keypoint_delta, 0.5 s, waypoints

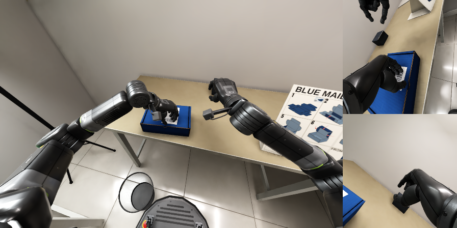R 170 307 408, -7 72 69, -7 -69 72, 13, tips 15 27 124, 16 66 125, 6 44 74, -10 40 66, -21 39 60. L -14 427 348, 1 100 1, -86 2 -50, 26, tips 15 -26 125, 21 -67 125, 4 -67 126, -12 -68 122, -28 -70 110. Base. Head 6 41. Camera 1314, -1 74 68, 100 1 0

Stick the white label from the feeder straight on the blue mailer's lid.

R500500500500497504501504497t500500500i500500500m500500500r500500499l499500500 L500501502496501497504501501t500500500i500500501m500499499l500500500 B500500500
